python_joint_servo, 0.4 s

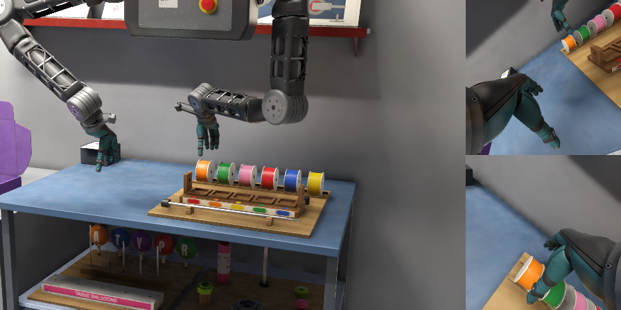R joints -4 6 -55 100 -32 -72 59, 338 49 130, 0 0 -100, 100 0 0, 96, tips 15 -12 123, 21 106 124, 4 106 125, -13 107 122. L joints -49 71 -57 127 -65 -62 118, 30 273 134, 1 0 -100, -100 0 -1, 96, tips 15 12 123, 21 -106 124, 4 -106 125, -13 -107 122. Torso joints 593. Base. Camera -1461 -416 544, 95 19 -23, 21 -98 3
right.servo_j([-0.078, 0.098, -0.958, 1.741, -0.553, -1.260, 1.037])
right.gripper.move(0.096)
right.move_thumb(0.015, -0.012, 0.123)
right.move_index(0.021, 0.106, 0.124)
right.move_middle(0.004, 0.106, 0.125)
right.move_ring(-0.013, 0.107, 0.122)
left.servo_j([-0.854, 1.233, -0.999, 2.210, -1.142, -1.091, 2.052])
left.gripper.move(0.096)
left.move_thumb(0.015, 0.012, 0.123)
left.move_index(0.021, -0.106, 0.124)
left.move_middle(0.004, -0.106, 0.125)
left.move_ring(-0.013, -0.107, 0.122)
torso.move(0.593)
base.move(0.000, 0.000, 0.000)

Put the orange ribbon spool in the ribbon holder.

right.servo_j([-0.079, 0.100, -0.959, 1.742, -0.555, -1.261, 1.038])
left.servo_j([-0.855, 1.231, -1.000, 2.209, -1.144, -1.091, 2.052])
base.move(0.002, 0.031, -0.088)
